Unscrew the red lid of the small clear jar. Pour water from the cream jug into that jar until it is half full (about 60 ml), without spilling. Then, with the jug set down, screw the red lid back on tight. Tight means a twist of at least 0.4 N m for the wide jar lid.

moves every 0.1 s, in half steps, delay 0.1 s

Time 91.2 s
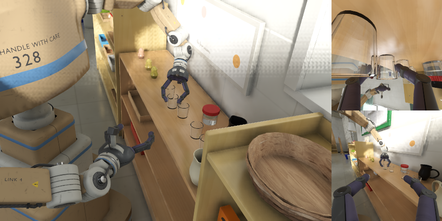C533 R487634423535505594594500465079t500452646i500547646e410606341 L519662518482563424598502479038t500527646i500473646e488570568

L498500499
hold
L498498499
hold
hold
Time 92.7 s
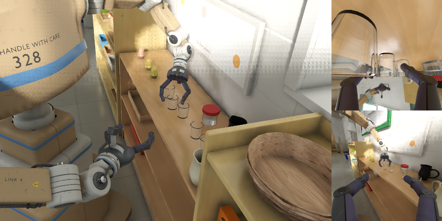C533 R487634423535505594594500465079t500452646i500547646e410606341 L519661518483563424598502479064t500540646i500460647e488570568

L496450500
L492440498
L487434494
L485432493
L483434494
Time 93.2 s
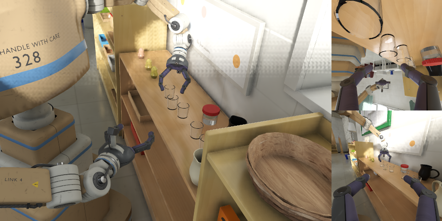C533 R487634423535505594594500465079t500452646i500547646e410606341 L517647518483563424598501479064t500541646i500460647e482565574

L483442494
L486456496
L490470496
L495484497
hold
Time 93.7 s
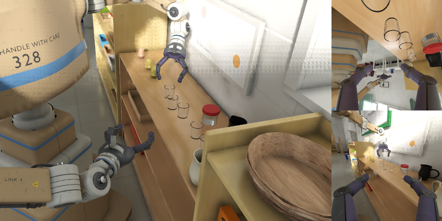C533 R487634423535505594594500465079t500452646i500547646e410606341 L514636517483563424598502479064t500541646i500460647e474564578

hold
L497498501
hold
hold
hold
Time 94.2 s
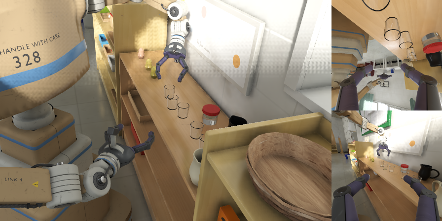C533 R487634423535505594594500465079t500452646i500547646e410606341 L514635517482563424598502479064t500541646i500460647e474564578

hold
hold
hold
hold
hold
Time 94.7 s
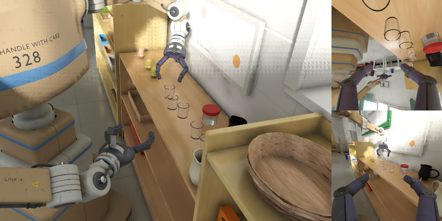C533 R487634423535505594594500465079t500452646i500547646e410606341 L514635517482563424598502479064t500541646i500460647e474564578

hold
hold
hold
hold
hold
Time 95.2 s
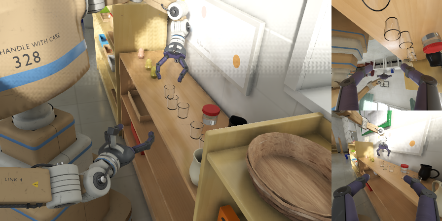C533 R487634423535505594594500465079t500452646i500547646e410606341 L514635517482563424598502479064t500541646i500460647e474564578

done
